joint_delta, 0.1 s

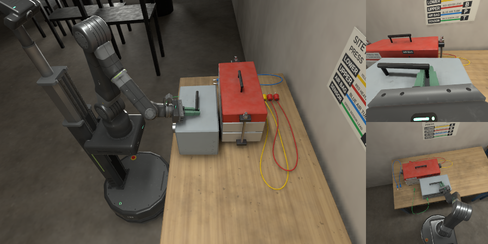R joints 29 22 118 123 48 -146, 528 -54 1068, 95 19 -25, 20 -98 0, 10. Torso joints 473. Base. Camera 607 -784 1800, -14 67 -73, 99 10 -10

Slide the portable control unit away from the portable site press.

R498503503509501491490 T502 B500500499
